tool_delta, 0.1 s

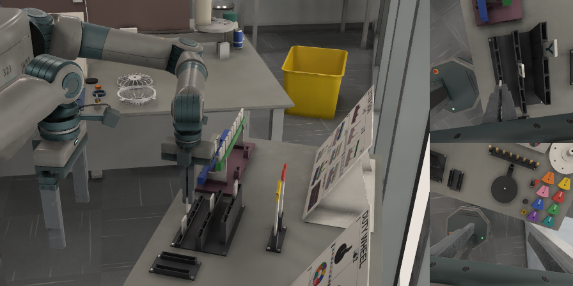R -245 589 840, 0 100 0, -9 0 -100, 128. L -55 831 1281, 0 100 0, 97 0 -26, 4. Base. Camera 921, 1 46 89, 100 -2 0

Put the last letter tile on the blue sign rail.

R500500500500500500500 L546499457501500500496 B500500500
